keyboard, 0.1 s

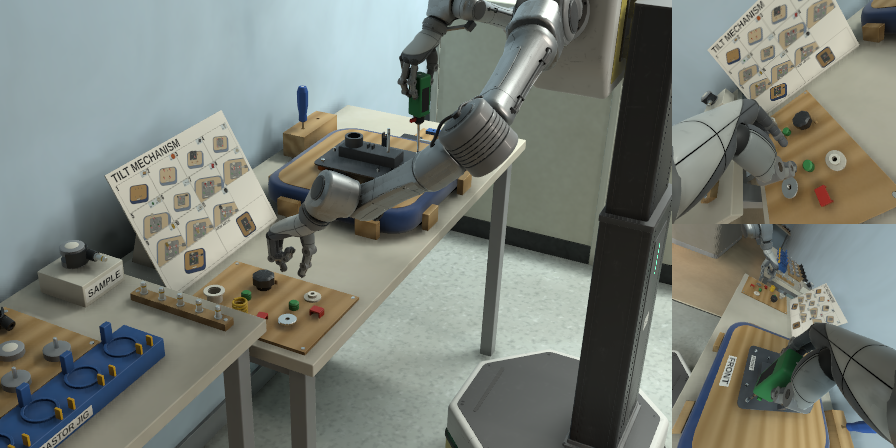R 207 853 2282, 1 100 -1, -75 0 -66, 35, tips 15 25 133, 26 76 135, 7 77 135, -11 47 60. L -95 1015 1686, 0 100 0, 88 0 -48, 15, tips 15 -29 134, 16 -72 135, 7 -47 80, -11 -43 71. Base. Camera 1116, 0 48 88, 100 0 0

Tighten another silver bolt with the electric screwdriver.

R> f2 x15
